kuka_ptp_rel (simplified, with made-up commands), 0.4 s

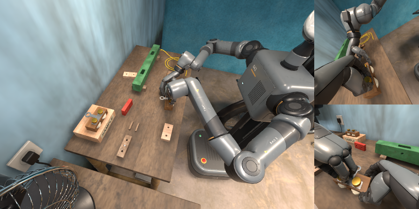R joints 35 61 -43 128 53 -59 81, 529 -56 29, -14 56 -82, 99 2 -15, 43, tips 16 17 123, 26 76 125, 6 76 125, -14 43 56. L joints 60 54 -50 113 94 -67 -20, 518 22 57, 0 0 -100, -9 100 0, 17, tips 17 -31 124, 25 -64 125, 6 -64 125, -13 -40 60. Torso joints 552. Base. Camera 608 555 674, -1 -62 -78, -100 -6 6

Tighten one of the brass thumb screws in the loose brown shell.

R: PTP_REL {A1 0.00, A2 -0.02, A3 -0.01, A4 -0.10, A5 0.06, A6 0.05, A7 -0.08}
R: GRIP(28.3)
L: PTP_REL {A1 -2.63, A2 3.94, A3 -3.22, A4 10.50, A5 -22.28, A6 5.79, A7 36.77}
L: GRIP(22.8)
L: SET_thumb({thumb_x 0.2, thumb_y 6.0, thumb_z 1.0})
L: SET_index({index_x 0.1, index_y -5.3, index_z 0.3})
L: SET_middle({middle_x 0.0, middle_y -3.5, middle_z 0.5})
